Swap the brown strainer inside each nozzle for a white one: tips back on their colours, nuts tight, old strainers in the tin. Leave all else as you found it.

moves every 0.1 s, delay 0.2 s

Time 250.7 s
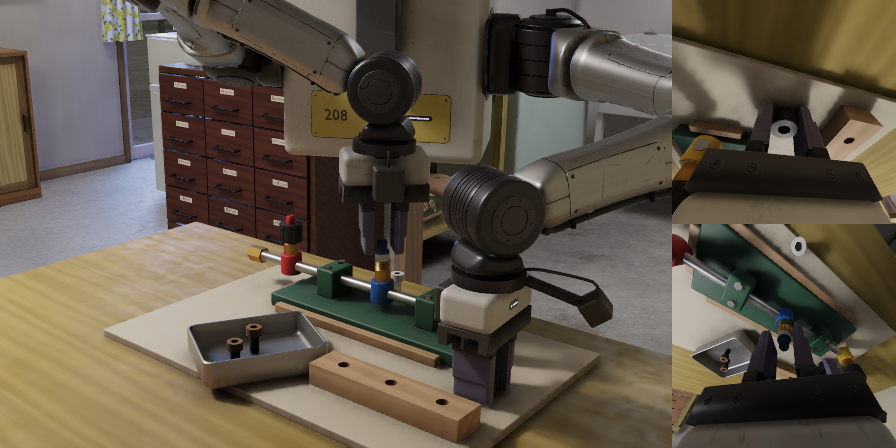C517 R513581486500600500600500508022e443501510 L536603443500600500442500419028e608540478

R480484505 L499465502500501500500
R466486509e468489515 L496456507501502500500e502475500
R455490512e459489520 L493451512501502500500
R449493513e453492524 L490454520500502499500
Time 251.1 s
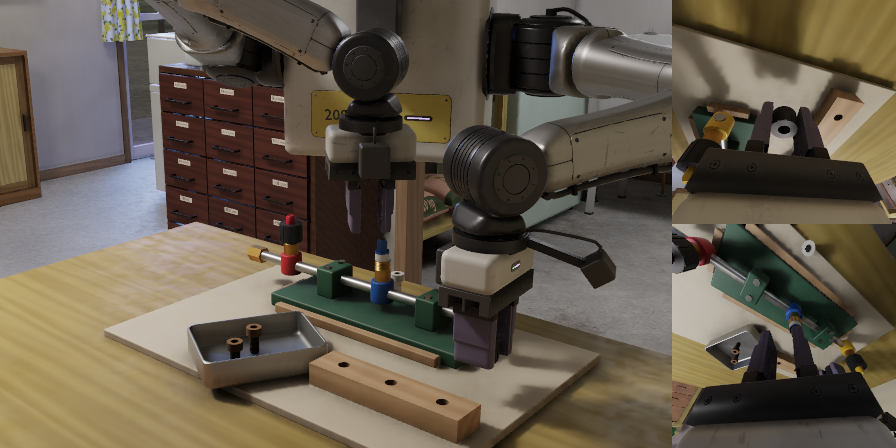C517 R508574488500600500600500508022e439498513 L535591444500600500441499419028e609536478

R446495514e452496527 L485462529500502499500
R446495514e453498530 L481475538501502500500
R447496514e454500533 L478487543501502500500
R448496514e456502535 L476495546500502500500
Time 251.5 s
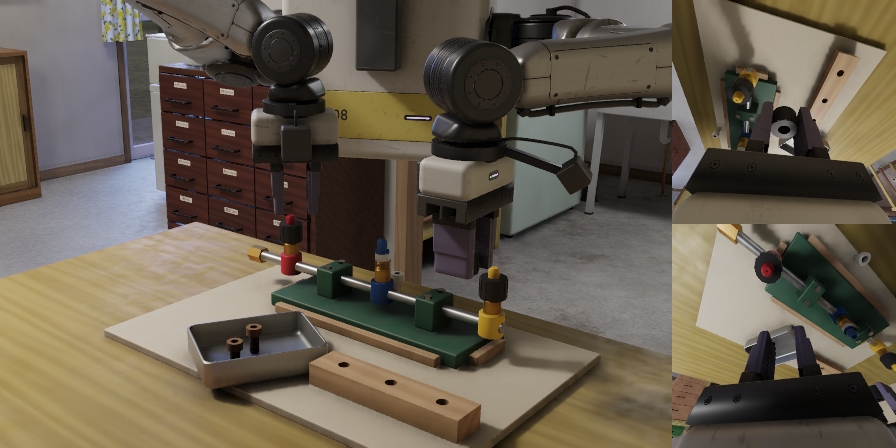C517 R486571494500600500600500508026e419494523 L530573454500600500439500421028e608525479

R447496514e457504538 L475500548500502500500
R447495514e459506541 L476503546501502500500
R447496514e462509543 L478505544501502500500
R448497513e465511544 L482507534501502500500
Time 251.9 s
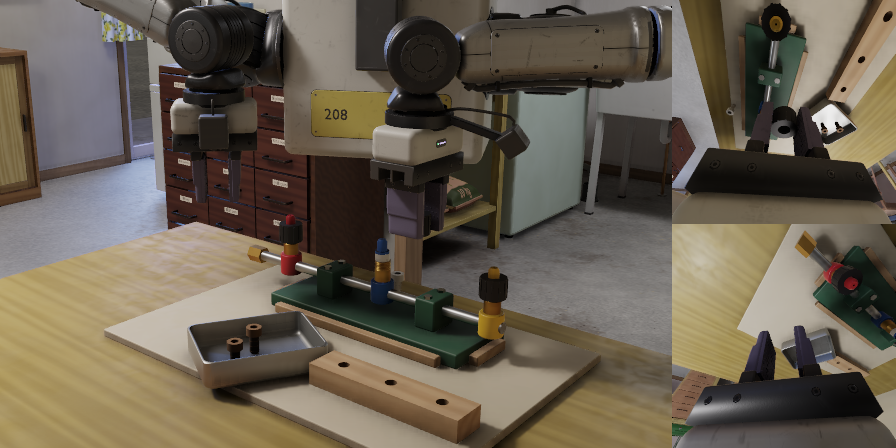C517 R463569500500600500600500508026e400495539 L520571474500600499436500423028e603522477

R450499513e469513543 L489509521
R460502510e477513534 L496508509
R474505507e485513521
R487505503e491512510 L500501500
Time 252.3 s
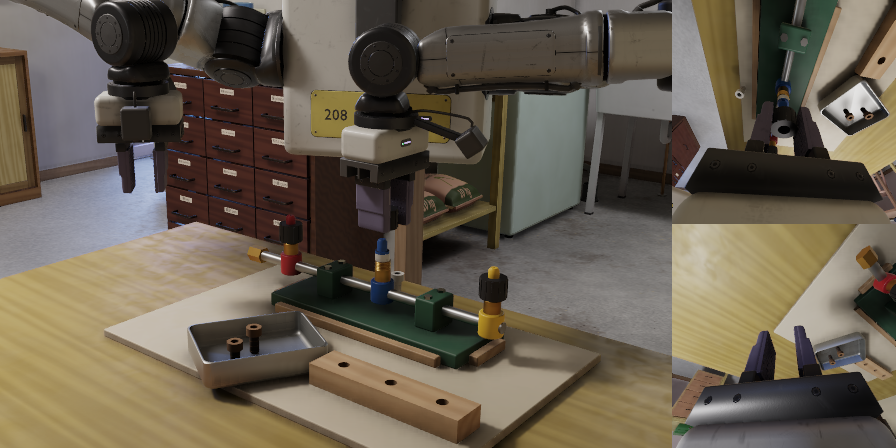C517 R441568506500600500600500508026e385500558 L514574486500600500435501424028e595522475

R496503501e496506503
hold
L500500499
R500500500
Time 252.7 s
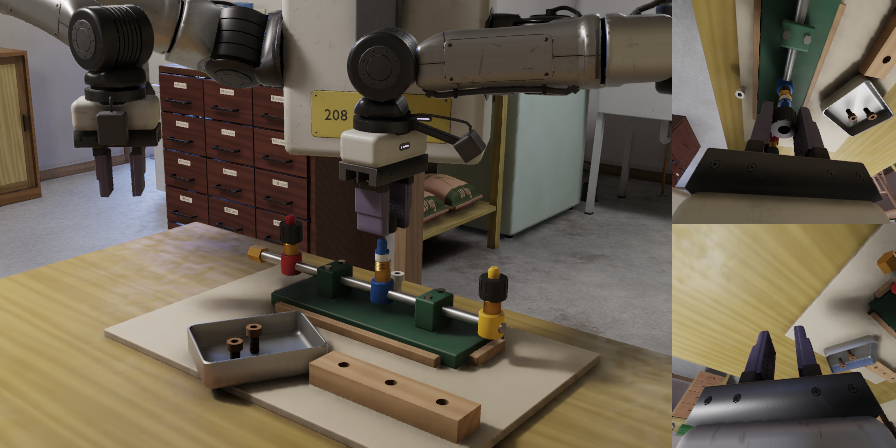C517 R436570507500600500600500508026e380505564 L514575487500600500435501424028e594523475

hold
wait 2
L500504500500498500500
L500509500500495500500
L500512500500493500500
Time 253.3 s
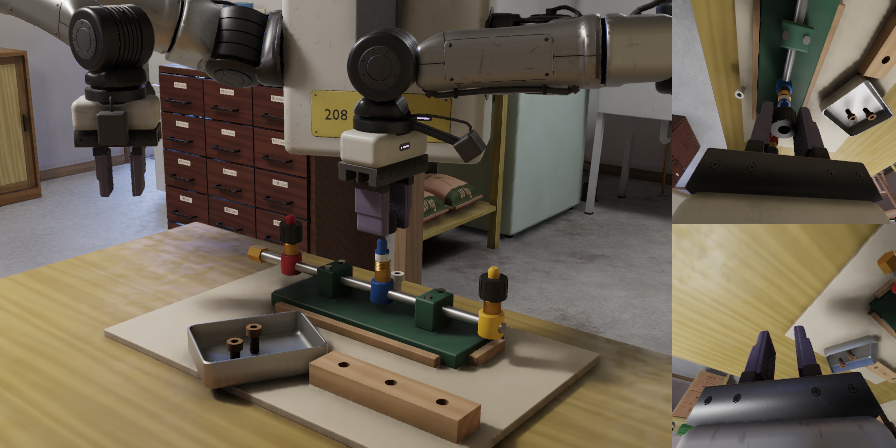C517 R436570507500600500600500508026e380504564 L514575486500600500435501424028e594523475

L500513500500491500500
L500514500500491500500
L500515500500491500500
L500512500499493500500
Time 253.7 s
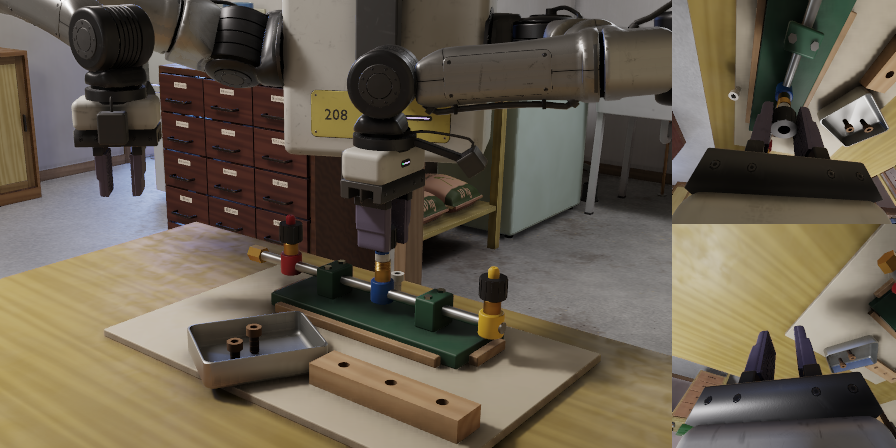C517 R436570507500600500600500508026e380504564 L514580486500600500444501417028e594525475

L500508500499495501500
L500504500
L500502500500499500500
hold
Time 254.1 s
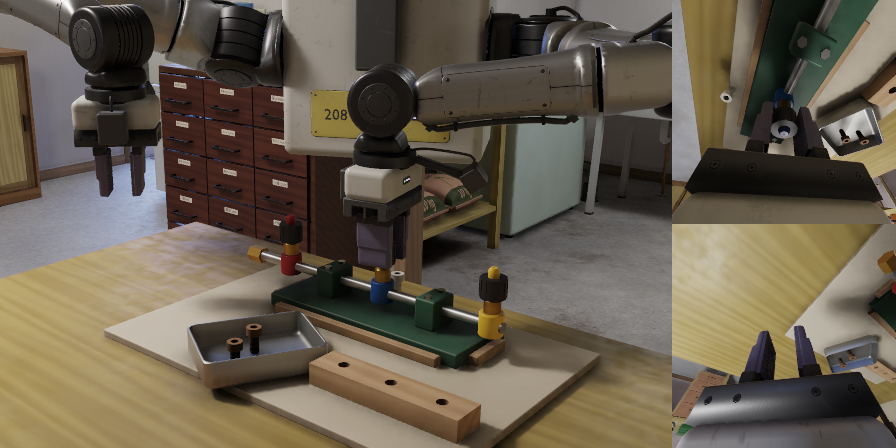C517 R436570507500600500600500508026e380504564 L513584486500600500452500412028e594528474

hold
L500502500500523500500
L500502500500546500500
L500502500500555500500
L500502500500556500500e500500500
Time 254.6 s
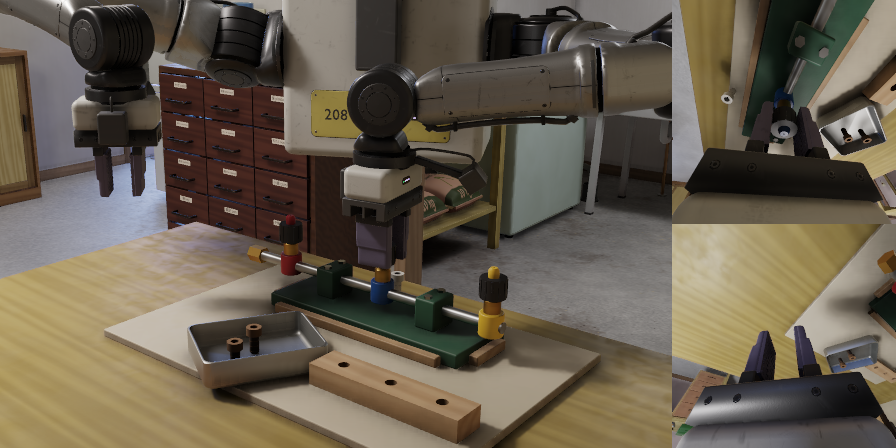C517 R436570507500600500600500508026e380504564 L513584486500600500442500419028e594528474

L500502499500556500500
L500502499500555500500
L500502499500555500500
L500502499500556500500
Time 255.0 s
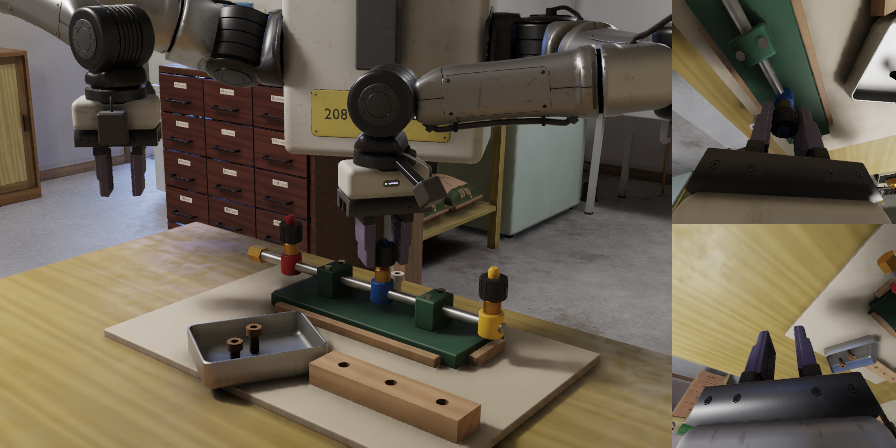C517 R436570507500600500600500508026e380504564 L514585486500600500401500487028e594529474

L500502499500556500500e501499500
L500502499500556500500
L500502499500556500500
L500502500500556500500
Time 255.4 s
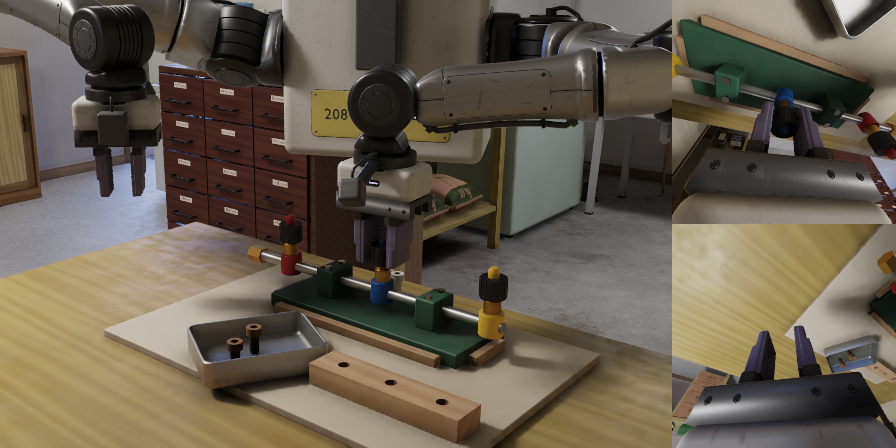C517 R436570507500600500600500508026e380504564 L514585486500600500422500563028e594529474

L499502500500556500500
L499502500500556500500e498498500
L499502500500556500500
L499502500500556500500
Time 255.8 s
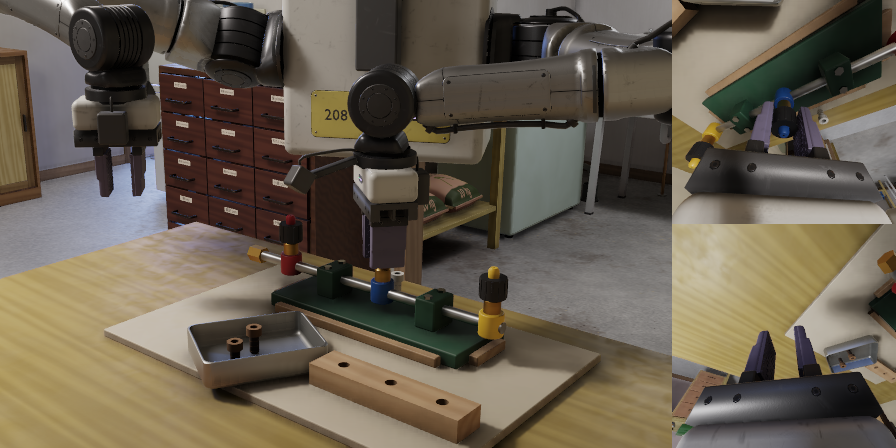C517 R436570507500600500600500508026e380504564 L514585486500600500494500600028e594530474

L499502500500556500500
L500502500500556500500
L500501500500556500500e500499500
L500501500500556500500
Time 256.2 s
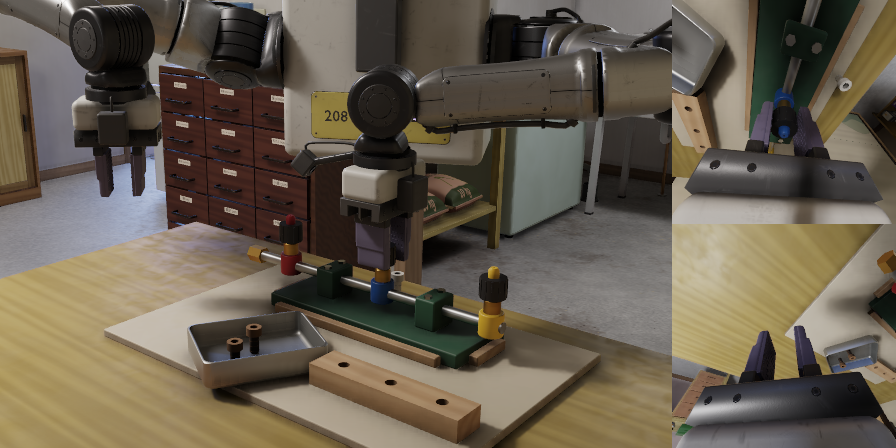C517 R436570507500600500600500508026e380505564 L514585486500600500569500573028e594530474

L500501500500556500500
L500501500500555500500
L500501500500555500500e500500500
L500501500500556500500
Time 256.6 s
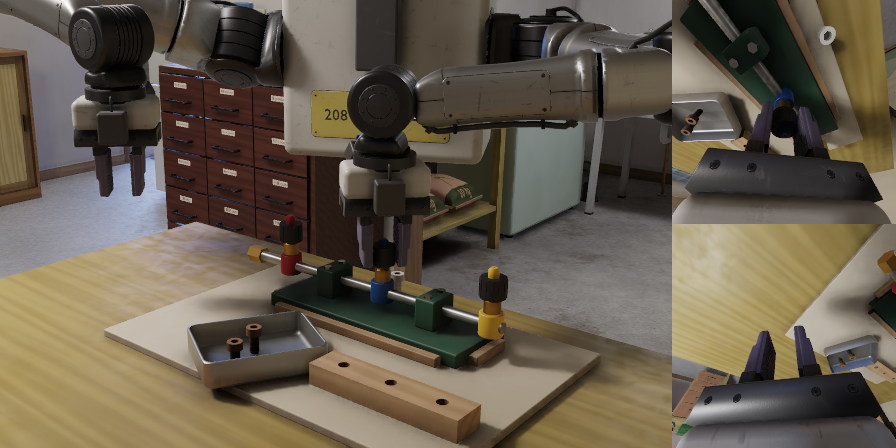C517 R436570507500600500600500508026e380505564 L514585486500600500600500499028e594530474

L500501500500555500500
L500501500500555500500
L500501500500555500500e501499500
L500501500500551500510
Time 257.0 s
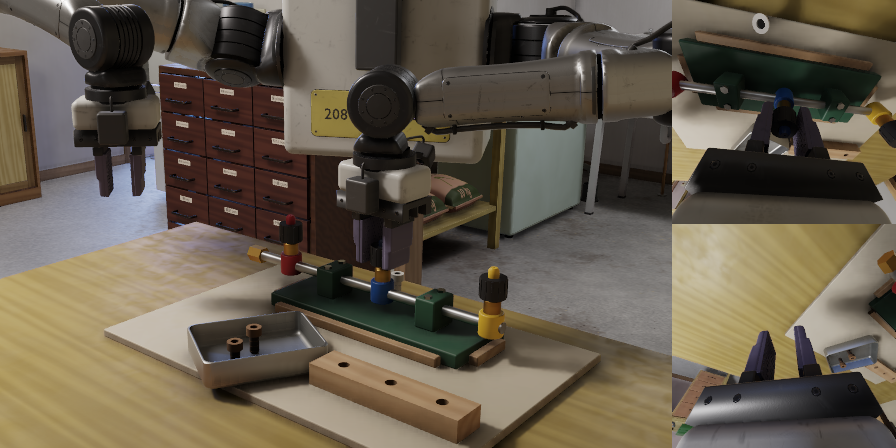C517 R436570507500600500600500508026e380504564 L513585486500600500567500426028e594530474

L500501500500532500500
L500501500500512500500
hold
hold
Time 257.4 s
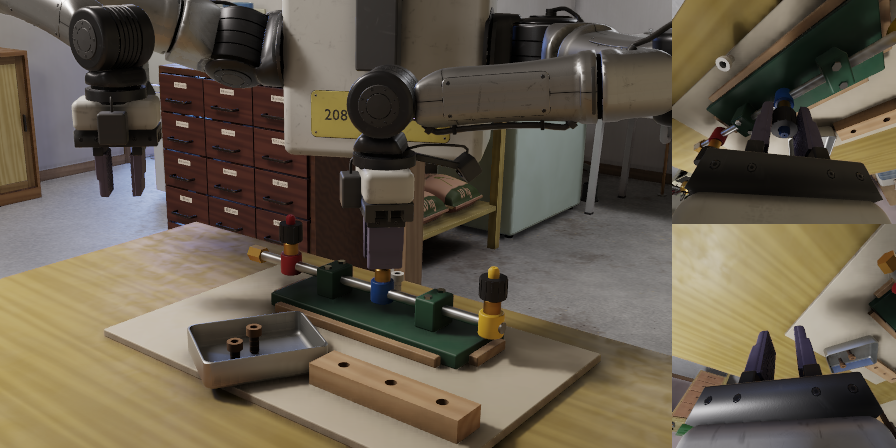C517 R436570507500600500600500508026e380504564 L513585486500600500505500400031e594530474

hold
L500500500500476500500
L501500500500453500500
L501500500500445500500e502498500
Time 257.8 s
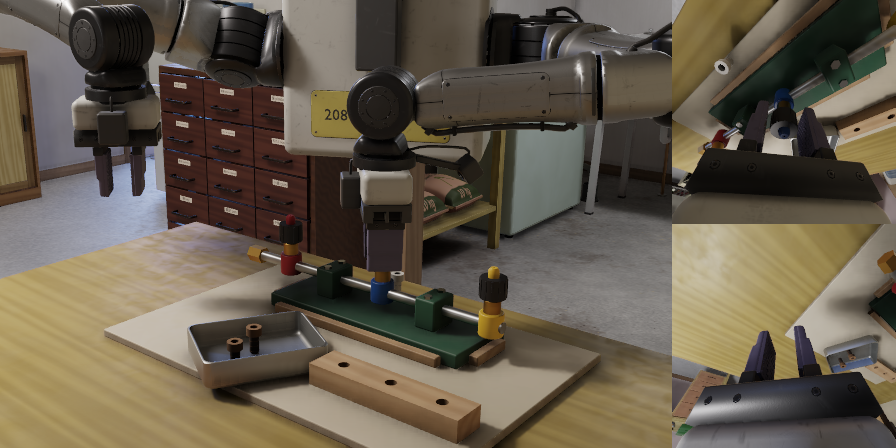C517 R436570507500600500600500508026e380504564 L513585486500600500507500400038e594530474

L500499500500445500500
L500499500500444500500
L500500500500444500500e501500500
L500500500500444500500
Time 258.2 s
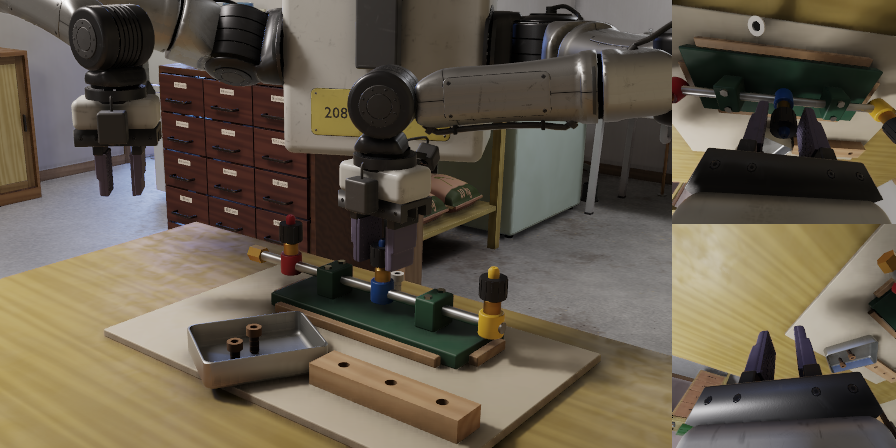C517 R436570507500600500600500508026e380504564 L514585486500600500578500437038e594530474

L500500500500444500500e501498500
L500500500500444500500
L500500500500444500500
L500500500500444500500e500498500
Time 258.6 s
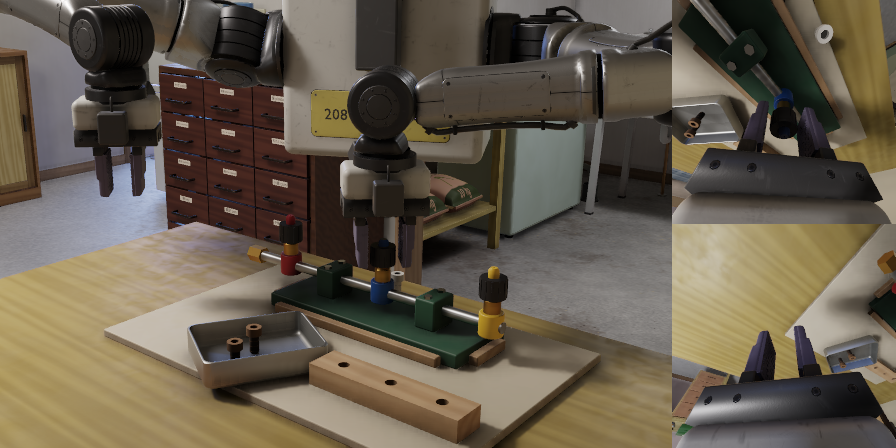C517 R436570507500600500600500508026e380504564 L514585486500600500599500516038e594530474

L500500500500444500500
L500500500500444500500
L500500500500444500500
L501500500500444500500e501499500
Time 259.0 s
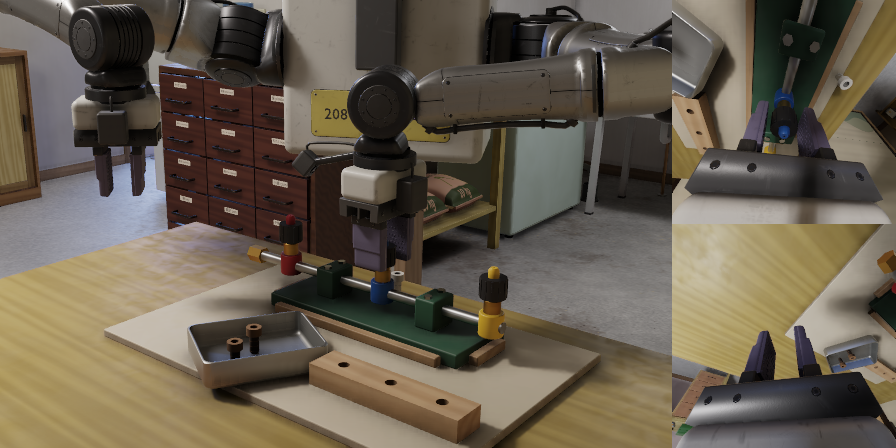C517 R436570507500600500600500508026e380504564 L514585486500600500555500584038e594529474

L501500500500444500500
L500500500499444500500
L500500501500444500500e500497501
L500499500500444500500
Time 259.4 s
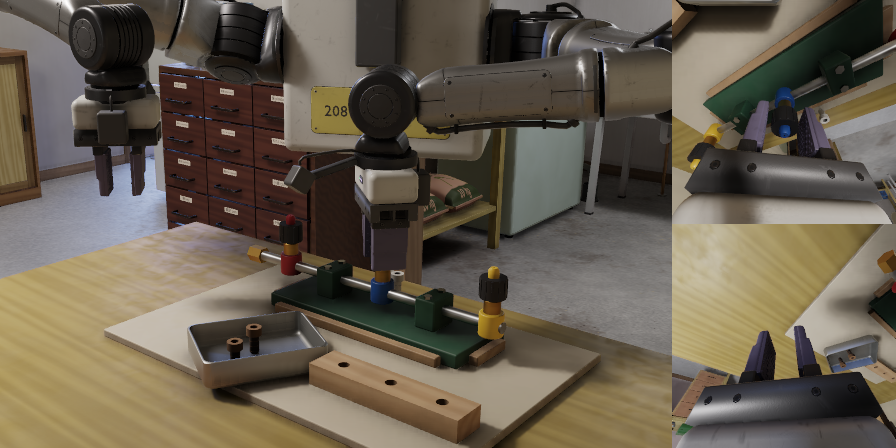C517 R436570507500600500600500508026e380504563 L514585486500600500475500597038e594530474

L500499500500444500500
L499498500500444500500
L500501500500444500500
L501501500500444500500
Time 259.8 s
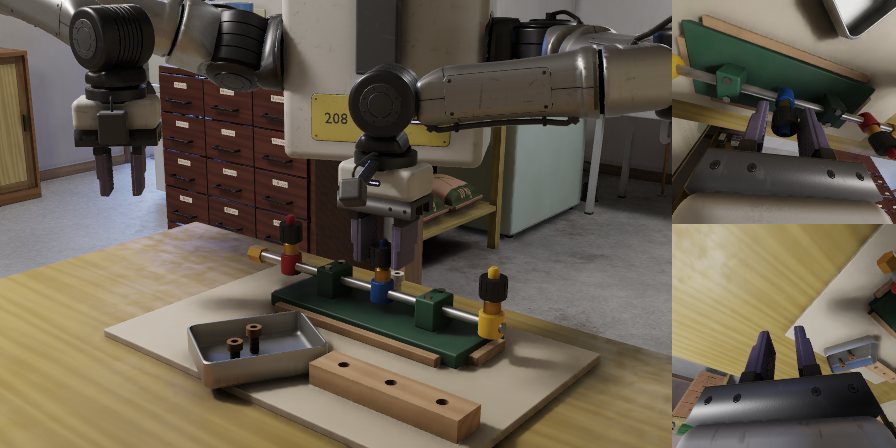C517 R436570507500600500600500508026e380505564 L514585486500600500411500546038e594529475

L500500500500444500500e499496500
L500500500500444500500
L500500500500448500500
L500501500500467500500
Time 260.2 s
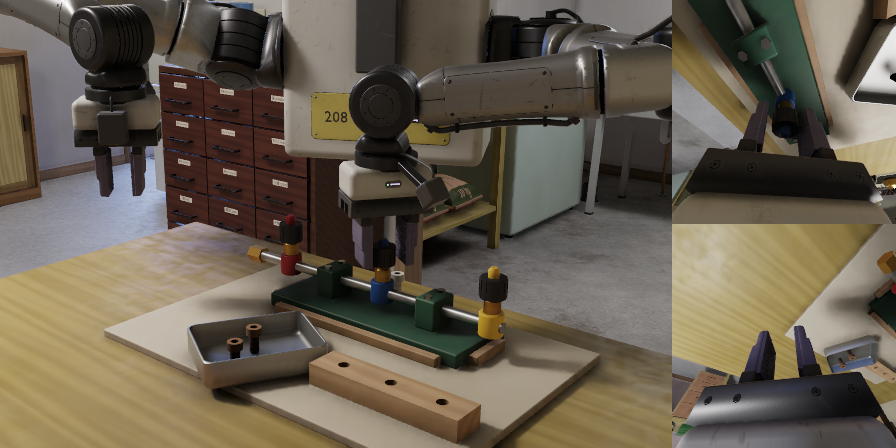C517 R436570507500600500600500508026e380505564 L514585486500600500406500465038e594529474

L500500500500488500500
L500500500500498500500
L500500500500500500462
hold
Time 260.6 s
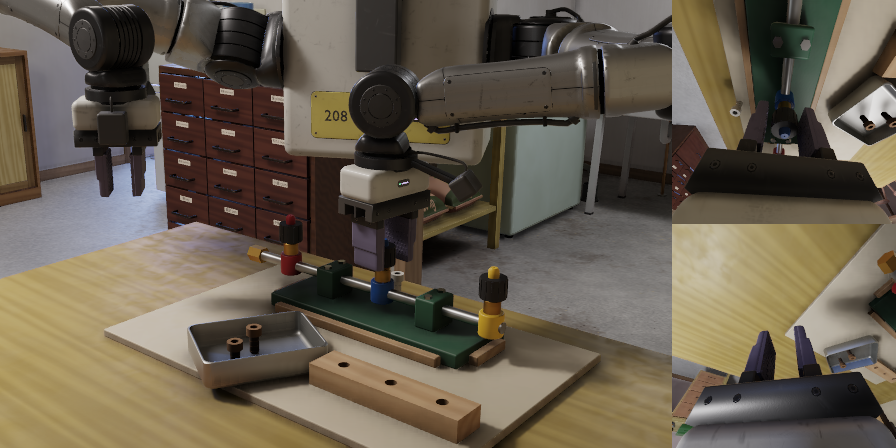C517 R436570507500600500600500508026e380505564 L514585486500600500427500431038e594529474

hold
hold
hold
hold
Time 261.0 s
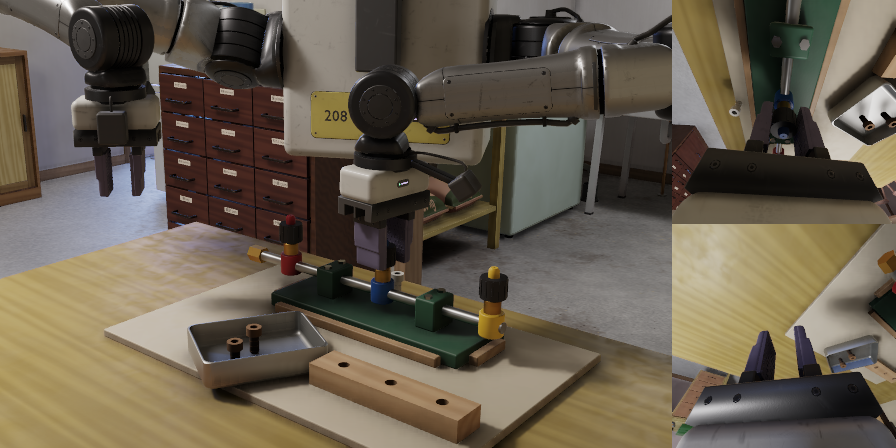C517 R436570507500600500600500508026e380505564 L514585486500600500427500431028e594529474

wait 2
L501500501500523500500
L501500501500546500500
L501500501500556500500e501499500
L501500501500557500500
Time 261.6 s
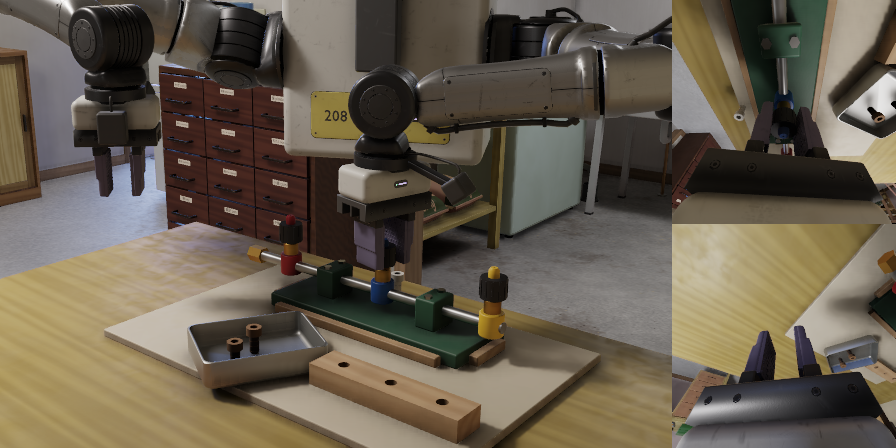C517 R436570507500600500600500508026e380505564 L514585486500600500414500449028e594529474

L501500501500557500500
L501500501500557500500
L501500501500557500500e501500500
L501500501500557500500
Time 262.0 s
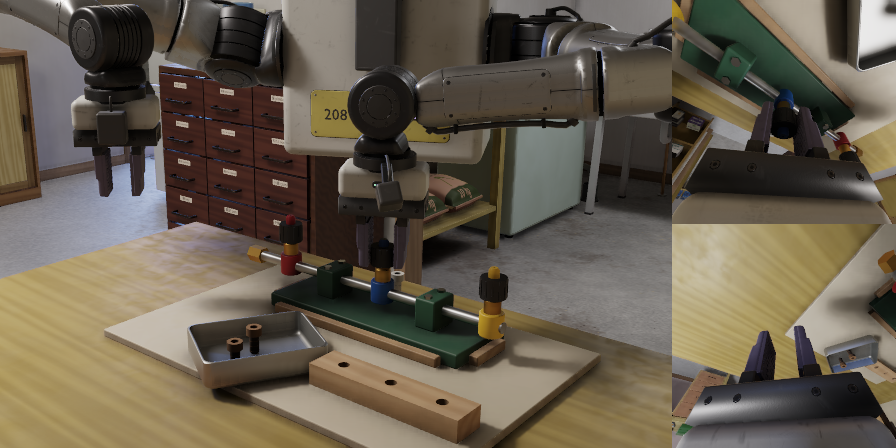C517 R436570507500600500600500508026e380504564 L514585486500600500405500530028e594529474

L501500501500557500500
L502500500500557500500e502500500
L502500500500557500500
L502500500500556500500
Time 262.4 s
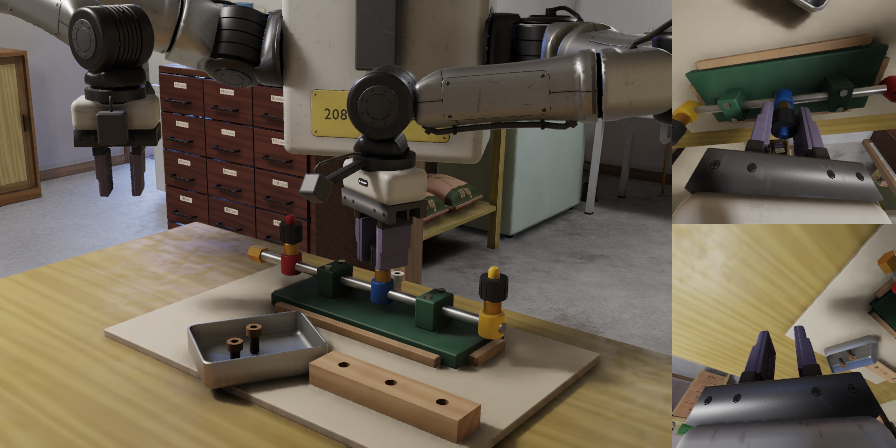C517 R436570507500600500600500508026e380504564 L513585486500600500458500591028e594530474

L502500500500556500500
L502500500500557500500
L502500500500557500500e500496501
L502500500500557500500
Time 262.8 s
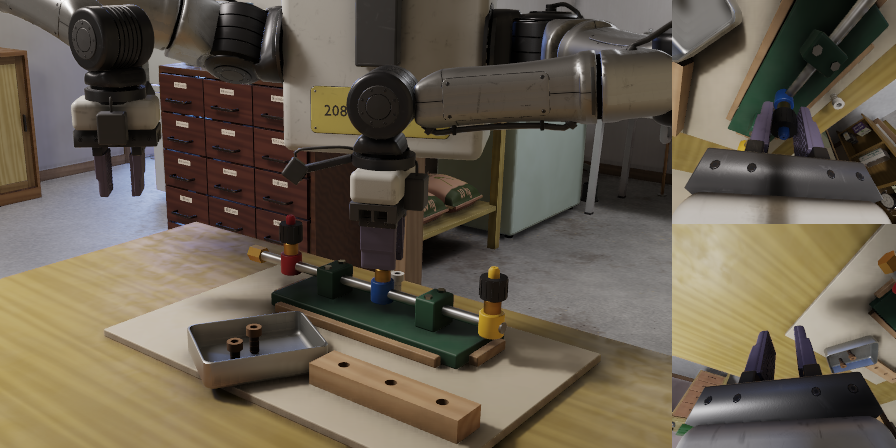C517 R436570507500600500600500508026e380504563 L513585486500600500539500592028e594530474

L502500500500557500500
L501500499500557500500
L501500499500556500500
L501500499500556500500e502499500
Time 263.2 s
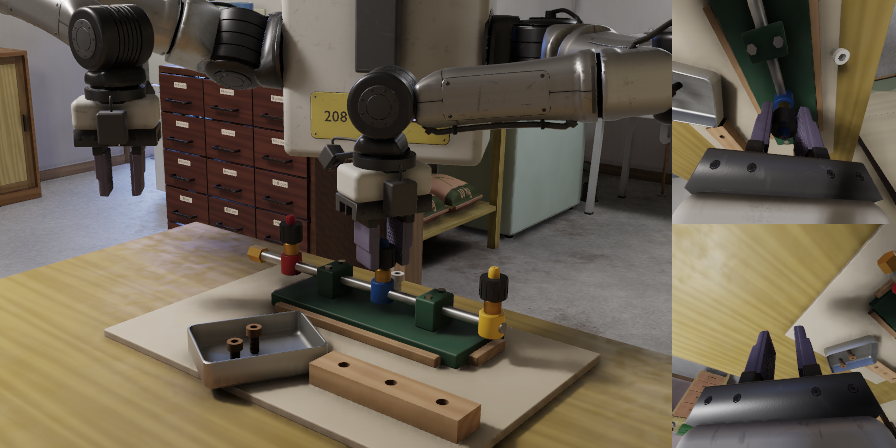C517 R436570507500600500600500508026e380505564 L514585486500600500595500532028e594530474

L501500499500556500500
L501500499500556500500
L501500499500556500500
L501500499500557500500e501500500
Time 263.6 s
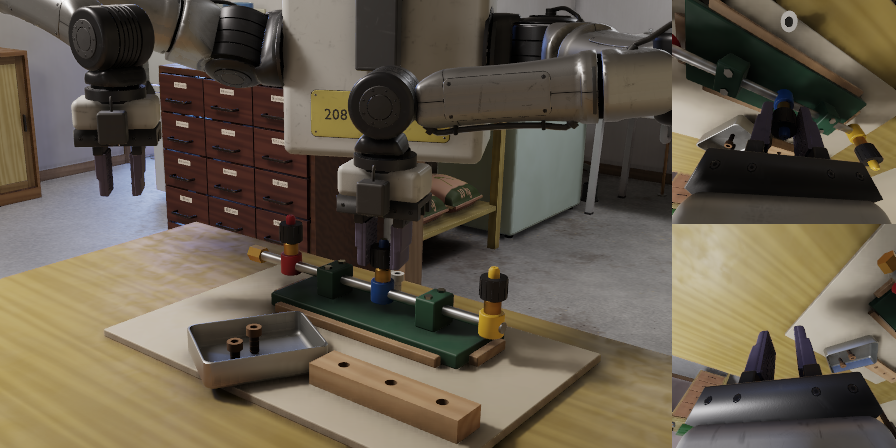C517 R436570507500600500600500508026e380504564 L514585486500600500588500452028e594530474

L500500500500556500500
L500500500500552500510
L500500500500533500500
R500500500 L500500500500512500500
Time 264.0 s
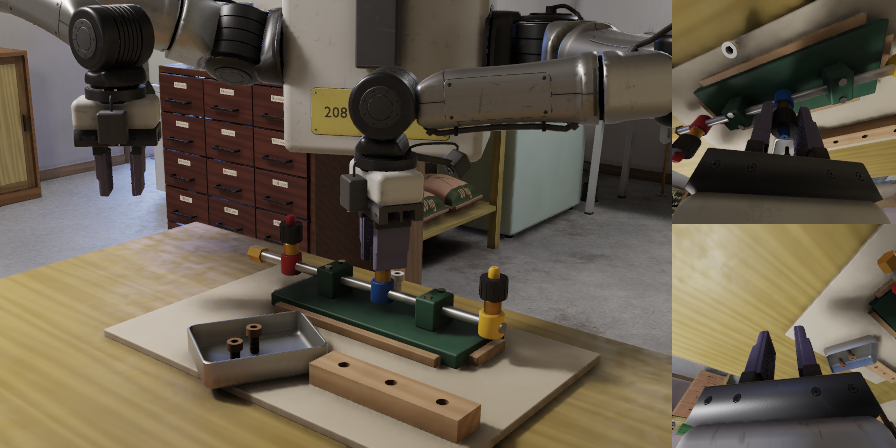C517 R436570507500600500600500508026e380504563 L514585486500600500523500403028e594530474

hold
hold
L500500500
hold
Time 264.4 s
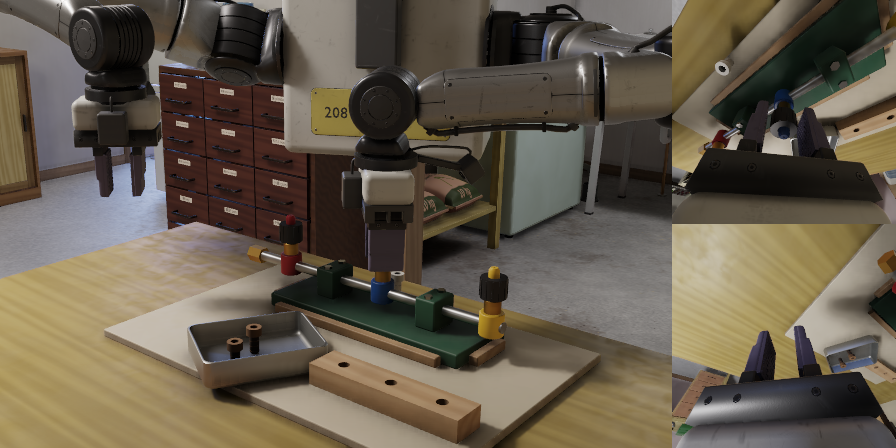C517 R436570507500600500600500508026e380504563 L514585486500600500504500400038e595531474

hold
L500500500500477500500e501498500
L500500500500454500500
L500500500500445500500
L500500500500444500500e500498500
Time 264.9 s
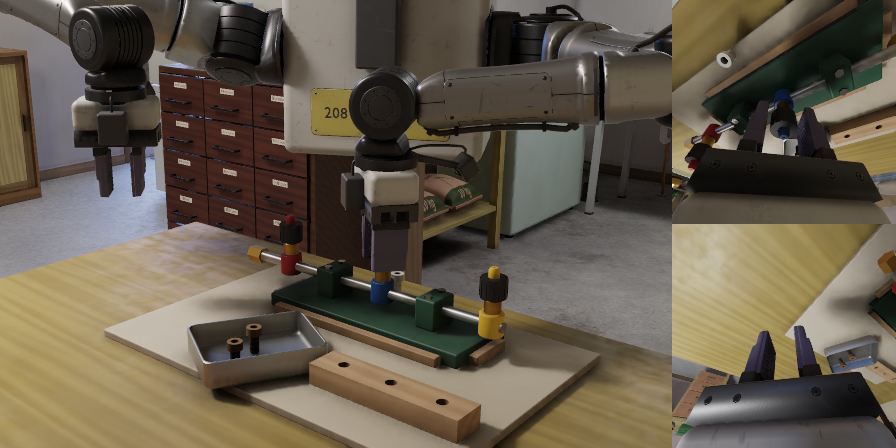C517 R436570507500600500600500508026e380504563 L514585486500600500527500404038e595531474

L500500500500444500500
L500499500500444500500
L500500500500444500500e500500500
L500500500500444500500
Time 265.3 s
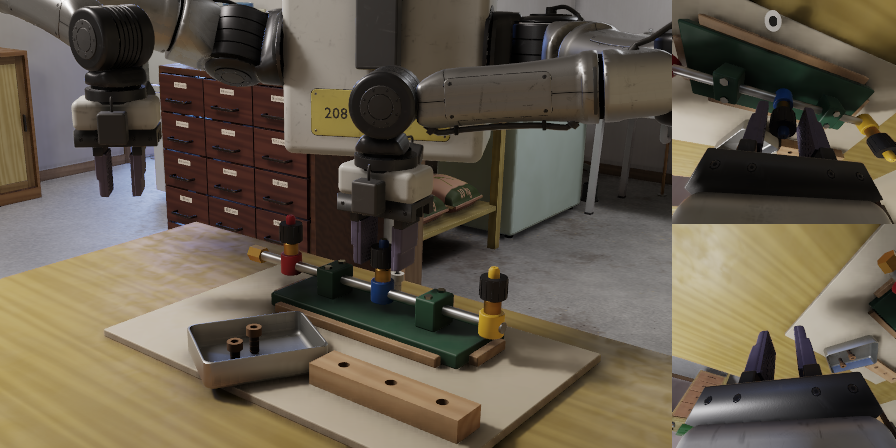C517 R436570507500600500600500508026e380504563 L514585486500600500589500455038e594530474

L500500500500444500500e500498500
L500500500500444500500
L500500500500444500500
L500500501500444501500e501500500
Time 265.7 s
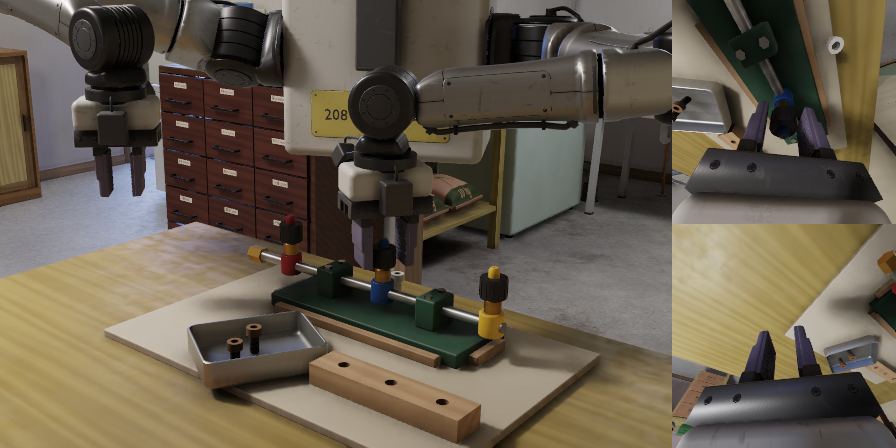C517 R436570507500600500600500508026e380504564 L514585486500600500593500536038e594530474

L500500500500444501500
L500500500500444500500e500498500
L500501500500444500500
L500500500500444500500
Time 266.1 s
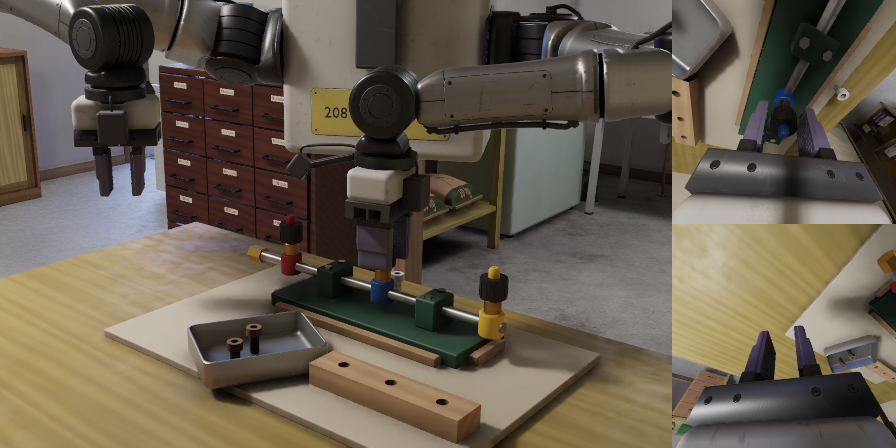C517 R436570507500600500600500508026e380504563 L514585486500600500536500593038e594530474

L500500500500444500500e500498500
L500500500500444500500
L500500500500444500500
L500499500500444500500
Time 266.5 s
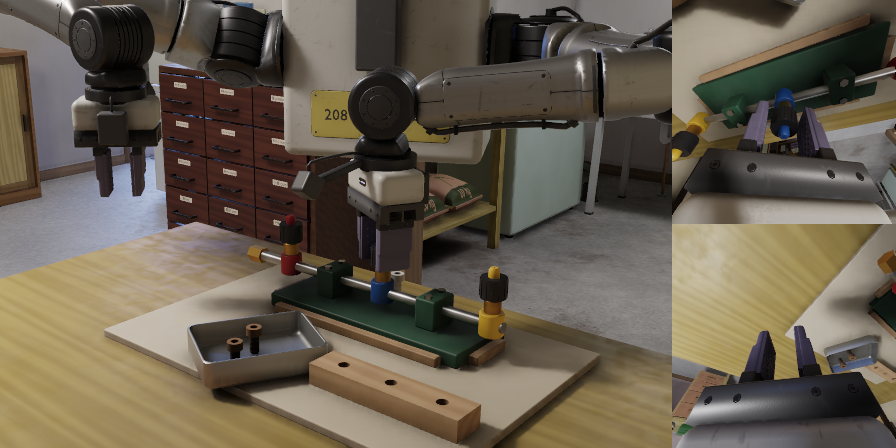C517 R436570507500600500600500508026e380504564 L514585486500600500455500589038e594530474

L500500500500444500500e500497500
L500500500500444500500
L500500500500444500500
L500500500500445500500
